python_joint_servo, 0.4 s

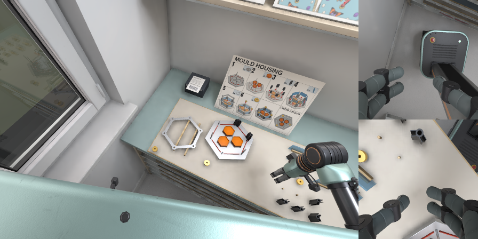R joints -16 36 115 35 -94 -108, 338 -364 135, 0 1 -100, -53 85 1, 22, tips 0 -20 146, 12 19 147, -12 19 147. L joints -55 1 136 1 -81 91, 131 240 107, 0 0 -100, 0 -100 0, 38, tips 0 28 146, 12 -27 147, -12 -27 147. Torso joints 930. Base. Camera 117 9 826, 51 8 -86, 15 -99 0
right.servo_j([-0.281, 0.632, 2.000, 0.612, -1.639, -1.883])
right.gripper.move(0.022)
right.move_thumb(0.000, -0.020, 0.146)
right.move_index(0.012, 0.019, 0.147)
right.move_middle(-0.012, 0.019, 0.147)
left.servo_j([-0.963, 0.022, 2.371, 0.011, -1.408, 1.587])
left.gripper.move(0.038)
left.move_thumb(0.000, 0.028, 0.146)
left.move_index(0.012, -0.027, 0.147)
left.move_middle(-0.012, -0.027, 0.147)
torso.move(0.930)
base.move(0.000, 0.000, 0.000)

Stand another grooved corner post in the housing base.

right.servo_j([-0.613, 1.030, 2.093, 0.828, -1.280, -2.290])
right.move_thumb(0.000, -0.021, 0.146)
right.move_index(0.012, 0.020, 0.147)
right.move_middle(-0.012, 0.020, 0.147)
